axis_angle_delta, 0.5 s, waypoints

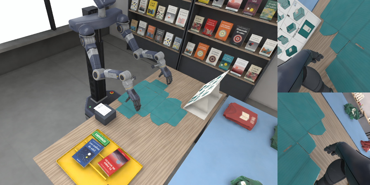R 667 -296 94, -7 -20 -98, 99 11 -10, 96, tips 15 -12 123, 21 106 124, 4 106 125, -13 107 122, -28 104 102. L 655 165 73, -13 20 -97, -98 12 15, 96, tips 15 12 123, 21 -106 124, 4 -106 125, -13 -107 122, -28 -104 102. Base. Camera 1273 -1070 1088, -44 61 -66, 77 63 7

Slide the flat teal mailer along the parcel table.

right position: -1.6 -0.6 -2.3; rotation: 0.20 0.95 -0.24 3.5; thumb: 0.0 0.0 0.0
left position: 0.0 0.0 0.0
base: 0.0 0.0 0.0
